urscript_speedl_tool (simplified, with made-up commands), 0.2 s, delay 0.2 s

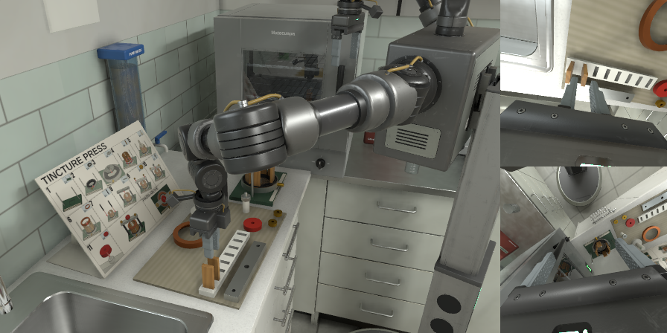R 271 264 1187, 0 100 0, -60 0 -80, 110. L -92 623 779, 0 100 0, 34 0 94, 23. Base. Camera 1650, 0 46 89, 100 0 0

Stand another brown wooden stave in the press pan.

right: speedl(in_tool([0.000, 0.000, 0.000, 0.00, 0.00, 0.00]), a=5)
right: rq_move(0)
left: speedl(in_tool([-0.003, 0.003, 0.002, 0.00, 0.00, 0.00]), a=5)
left: rq_move(202)
set_base([0.000, 0.000, 0.00])
